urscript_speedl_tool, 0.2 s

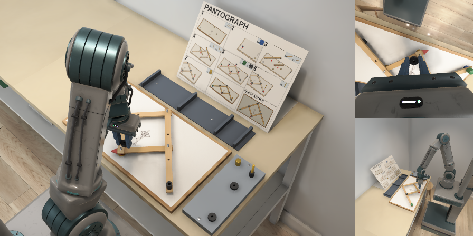R -180 964 739, 0 100 0, -95 0 32, 23. Camera 1853, -1 76 65, 100 2 0

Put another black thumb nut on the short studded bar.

speedl(in_tool([-0.016, 0.068, 0.046, 0.04, 0.01, -0.80]), a=5)
rq_move(227)
